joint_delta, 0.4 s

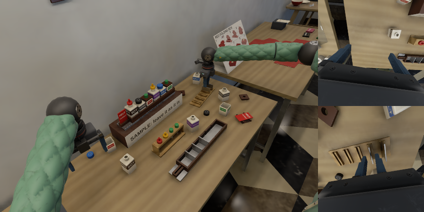R joints 91 44 -96 80 -89 84 -160, 919 -324 72, 0 0 -100, 28 -96 0, 24. L joints 112 71 -101 104 99 -98 32, 711 511 266, 0 0 -100, 0 -100 0, 110. Torso joints 534. Camera 216 522 807, 64 -42 -64, -60 -79 -9

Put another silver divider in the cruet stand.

R494499499499496494500500
